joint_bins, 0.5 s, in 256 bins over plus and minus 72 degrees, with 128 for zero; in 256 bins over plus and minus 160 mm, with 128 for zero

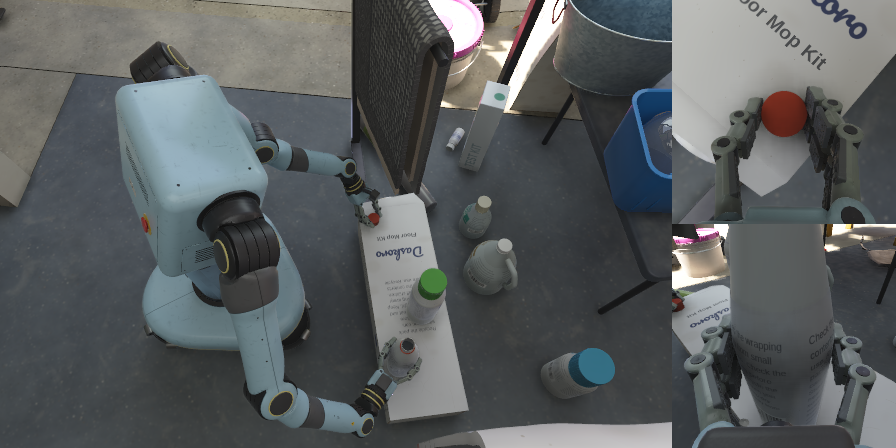R joints -5 37 54 -12 64 38, 369 -476 344, 90 42 -14, 42 -91 -1, 73. L joints 41 -12 30 36 -43 87, 526 -29 195, 19 -59 -79, -95 -32 1, 38. Torso joints 97. Camera 117 -644 1773, 17 38 -91, 88 -46 -3

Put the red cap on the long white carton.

128 128 127 127 128 129 249 128 128 128 127 128 128 157 128
